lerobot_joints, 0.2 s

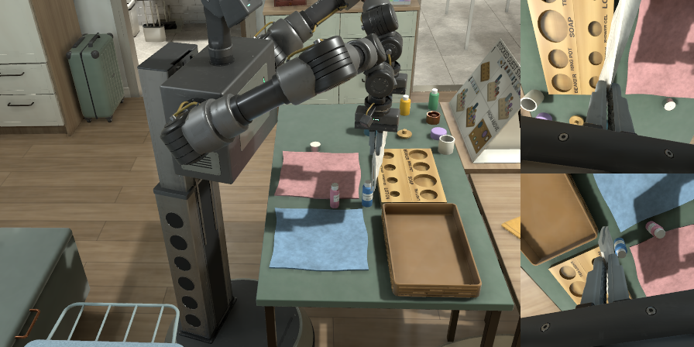R joints 121 -8 -107 92 -67 30 -84, 459 54 238, 0 0 -100, -100 -9 0, 4. L joints 128 39 -118 124 -71 23 87, 441 270 239, 0 0 -100, -100 -8 0, 4. Torso joints 726. Base. Camera 704 -1278 1081, -34 76 -56, 93 37 -6
{"right_j1.pos": 121.4, "right_j2.pos": -8.0, "right_j3.pos": -107.4, "right_j4.pos": 91.9, "right_j5.pos": -66.7, "right_j6.pos": 30.4, "right_j7.pos": -83.5, "right_grip.pos": 4, "left_j1.pos": 128.5, "left_j2.pos": 38.7, "left_j3.pos": -118.1, "left_j4.pos": 124.1, "left_j5.pos": -71.3, "left_j6.pos": 23.0, "left_j7.pos": 86.7, "left_grip.pos": 4, "t1.pos": 726.4, "forward.pos": 0.0, "left.pos": 0.0, "turn_left.pos": 0.0}

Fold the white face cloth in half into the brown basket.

{"right_j1.pos": 121.3, "right_j2.pos": -6.5, "right_j3.pos": -109.3, "right_j4.pos": 90.9, "right_j5.pos": -66.3, "right_j6.pos": 30.3, "right_j7.pos": -87.4, "right_grip.pos": 2, "left_j1.pos": 127.1, "left_j2.pos": 35.9, "left_j3.pos": -117.4, "left_j4.pos": 121.3, "left_j5.pos": -70.8, "left_j6.pos": 22.5, "left_j7.pos": 88.0, "left_grip.pos": 0, "t1.pos": 726.4, "forward.pos": 0.0, "left.pos": 0.0, "turn_left.pos": 0.0}
